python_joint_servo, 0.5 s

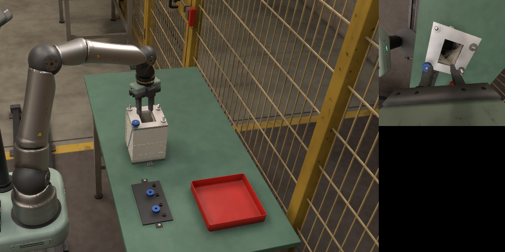R joints -67 19 -48 95 11 72 85, 464 223 239, 2 -5 -100, 92 38 0, 42. Torso joints 484. Base. Camera 104 -1162 1281, 29 74 -61, 95 -30 10
arm.servo_j([-1.173, 0.329, -0.835, 1.661, 0.197, 1.263, 1.485])
arm.gripper.move(0.042)
torso.move(0.484)
base.move(0.000, 0.000, 0.000)

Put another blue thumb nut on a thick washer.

arm.servo_j([-1.032, 0.414, -0.684, 1.512, 0.187, 1.228, 0.805])
